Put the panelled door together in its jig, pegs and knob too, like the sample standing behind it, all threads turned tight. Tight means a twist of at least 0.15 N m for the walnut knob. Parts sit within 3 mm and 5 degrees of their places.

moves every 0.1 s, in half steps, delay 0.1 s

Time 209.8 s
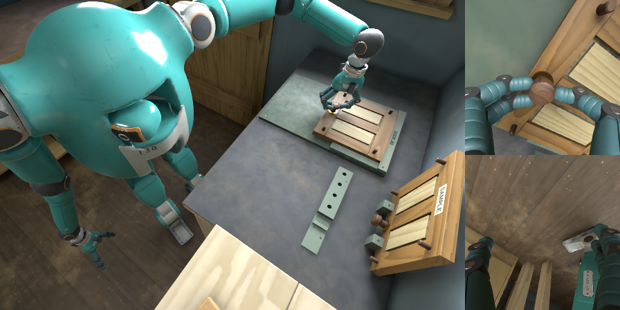C556 R348776302520597487487516598126t500425646i512574647m488574647e358650328 L590640395500600500599500487021t500520628i512482630m488483630e539575450

L501502501500526500500
hold
hold
Lt500488494i500511495m500510495
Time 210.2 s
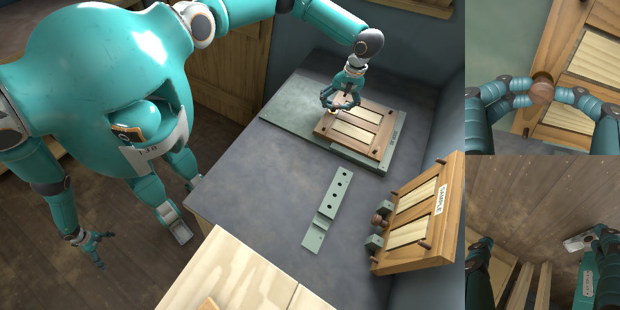C556 R348776302520597487487516598126t500425646i512574647m488574647e358650328 L590640395500600500595500469021t500520628i512482630m488483630e539574450

Lt500496499i500504499m500504499
Lt500501500i500499500m500499500
Lt500502500i500498500m500498500
L501502501t500503500i500497500m500497500
L501500501t500504500i500496500m500496500
Lt500511500i500489500m500487500
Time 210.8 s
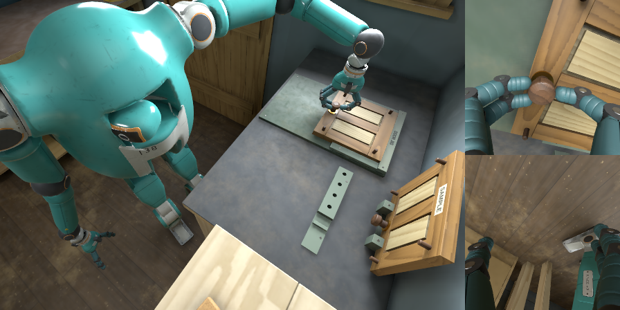C556 R348776302520597487487516598126t500425646i512574647m488574647e358650328 L590640395500600500595500469026t500523629i512479630m488481630e540574450

L500496500t500508500i500491500m500487500
L500478500m500492500
L500456500t500501501
L499430499499498499500
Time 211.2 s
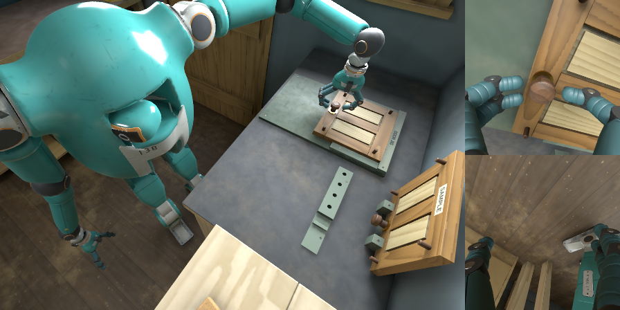C556 R348776302520597487487516598126t500425646i512574647m488574647e358650328 L590638395500600500595500469045t500532629i512470630m488469630e539573450

L496416496499492499500
L484430491497472497500
L468458484496452499500m500500501
L463480481494440497500
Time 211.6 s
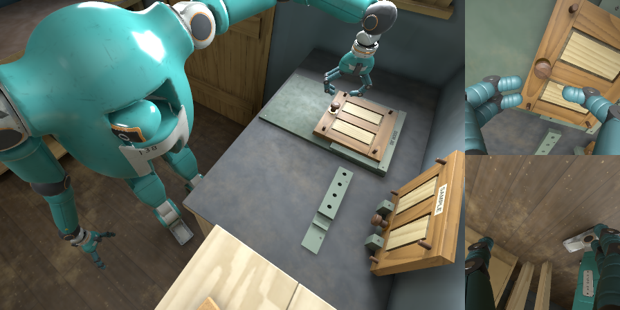C556 R348776302520597487487516598126t500425646i512574647m488574647e358650328 L588623394502600499598498478046t500532630i512469630m488469630e538565451

L461490480493438496500
L460496479491438497500
L460496479491436497500e479442502
L460496479491436497500e480444498
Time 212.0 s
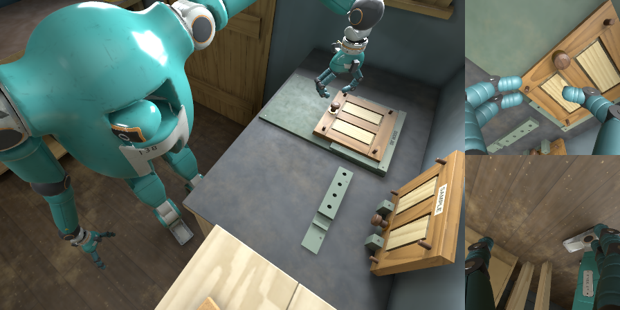C556 R348776302520597487487516598126t500425646i512574647m488574647e358650328 L580620390506600495597495523046t500532630i512469630m488469631e534553453

L461494480491438497500e481446494
L460498479493438499500e484454491
L461498480494436497500e487464491
L462496479493438496500e490474493
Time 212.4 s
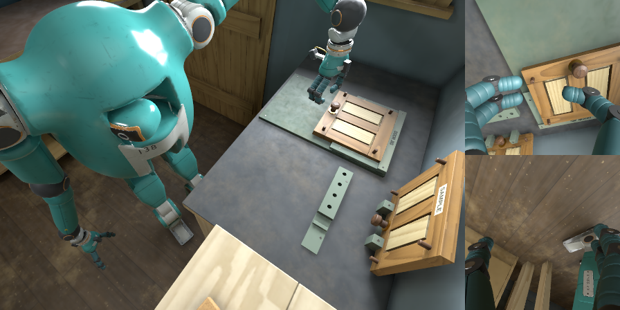C556 R348776301520597487487516598126t500425646i512574647m488574647e358650327 L571619385511599493576496565046t500532630i512469630m488469631e529542452

L467494480491444497500e493482496
L473496485494456497500
L481500491496470499500
L491498495497484500500
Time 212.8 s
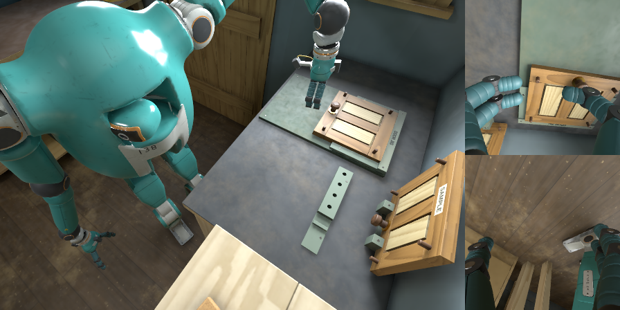C556 R348776302520597487487516598126t500425646i512574647m488574647e358650327 L563618381517598494541499591046t500532630i512469630m488469631e528537451

hold
L500500500
hold
hold
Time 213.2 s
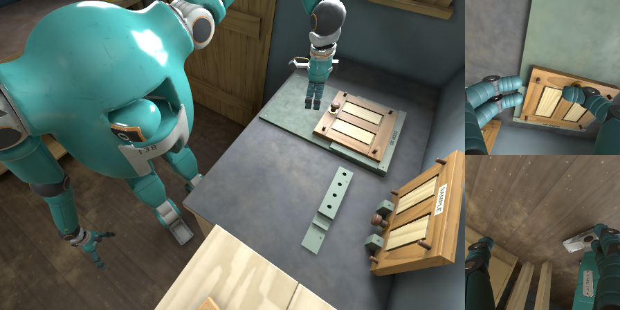C556 R348776302520597487487516598126t500425646i512574647m488574647e358650327 L563618380517598494537500593046t500532630i512469630m488469631e528537451

hold
hold
hold
hold
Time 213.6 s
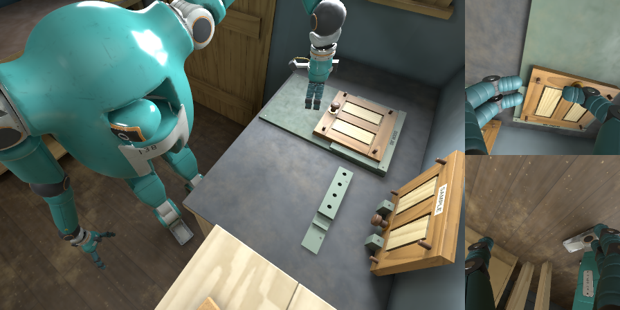C556 R348776302520597487487516598126t500425646i512574647m488574647e358650327 L563618381517598494537500593046t500532630i512469630m488469631e528537451

hold
hold
hold
hold
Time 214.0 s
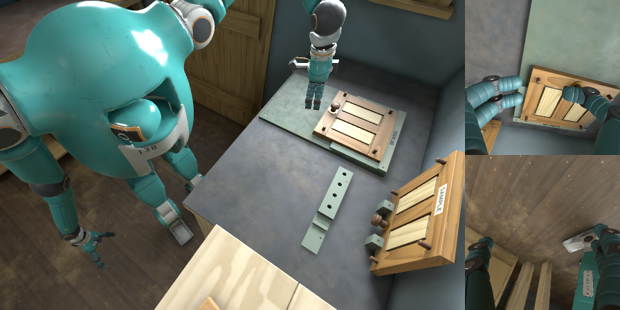C556 R348776302520597487487516598126t500425646i512574647m488574647e358650327 L563618381517598494537500593046t500532630i512469630m488469631e528537451

done
